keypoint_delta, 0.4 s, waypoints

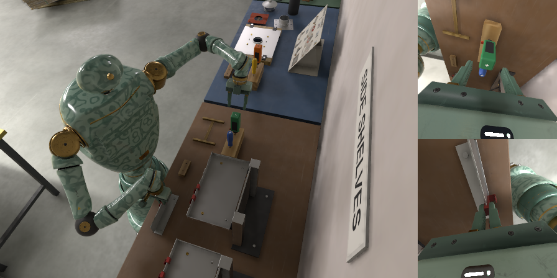R -302 1201 562, 1 100 0, -94 1 33, 9. L 59 1005 953, -11 95 -29, 94 1 -33, 64. Base. Camera 1273, -6 80 60, 100 7 0

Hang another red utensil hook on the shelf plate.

R500467503492501504509501498 L500500500 B500500500
